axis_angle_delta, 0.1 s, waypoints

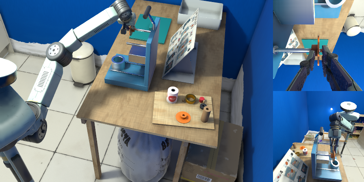R 940 120 316, 53 32 -79, -52 85 0, 16. Base. Camera 18 -838 1196, 50 48 -72, 71 -70 2

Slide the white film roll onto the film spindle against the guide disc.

position: -2.4 -1.7 2.5; rotation: 0.04 -0.61 0.79 0.8; gripper: 5.6
base: 0.0 0.0 0.0
